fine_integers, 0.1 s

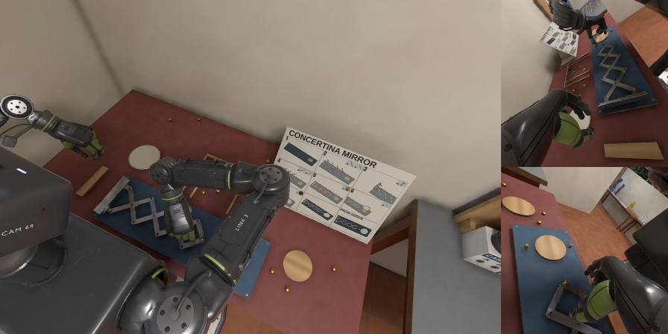R 231 -67 98, -1 -4 -100, -74 -67 4, 49, tips 16 3 124, 15 90 125, 6 43 75, -10 40 66, -22 40 59. L 294 360 160, 1 0 -100, -35 94 -1, 22, tips 15 -29 124, 24 -65 125, 6 -66 125, -10 -40 66, -22 -39 60. Base. Camera 77 -300 838, 52 18 -84, 41 -91 6
23117,-6711,9752,28289,-12572,89,4896,1556,258,12448,1534,8966,12516,644,4342,7452,-989,4013,6617,-2152,3952,5928,29400,35951,15957,-5517,30876,-76,2153,1540,-2864,12446,2414,-6483,12516,598,-6551,12488,-1020,-4006,6611,-2154,-3858,5970,0,0,0

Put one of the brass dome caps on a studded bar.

27181,-5219,9522,27749,-13855,5,3363,1554,1525,12448,1531,7695,12521,625,4380,7461,-994,4029,6556,-2133,3954,5939,29424,35950,15948,-5516,30879,-76,2158,1548,-2816,12434,2413,-6489,12515,602,-6593,12469,-1026,-4003,6601,-2127,-3855,5979,1,0,-3
